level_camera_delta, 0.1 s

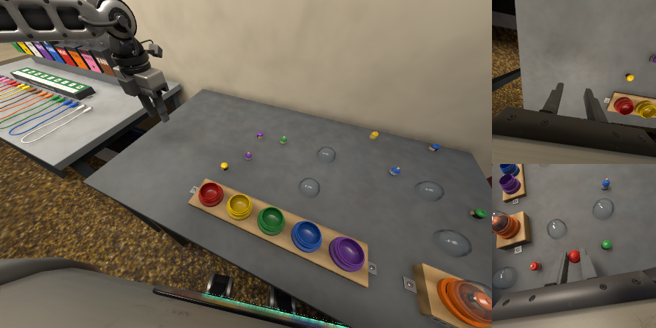R 601 347 90, -56 77 31, 49 0 87, 22. L -250 272 404, 0 100 0, 89 0 -46, 40. Base. Head 10 51. Camera 429, 0 77 63, 100 0 0

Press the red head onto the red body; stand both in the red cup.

R489500464500480500478 L500500500 B500500500 E499500
